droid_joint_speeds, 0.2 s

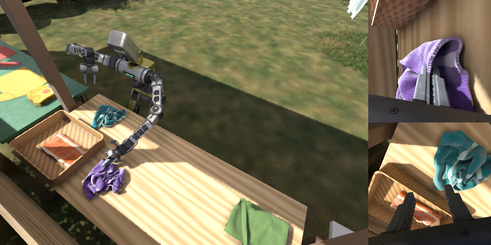R joints 124 43 -80 118 110 -103 29, 357 -144 1085, 31 -1 -95, -70 67 -24, 47. L joints 78 39 -90 48 127 -27 43, 725 281 836, 74 -41 -53, -46 26 -85, 3. Torso joints 307. Base. Camera 991 960 1936, -59 -29 -75, -50 86 6

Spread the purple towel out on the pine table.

[0.00, 0.00, 0.00, 0.00, 0.00, 0.00, 0.00, 0.58, 0.02, 0.03, -0.02, 0.05, -0.02, 0.01, 0.04, 0.99, 0.000, 0.000, 0.000, 0.00]
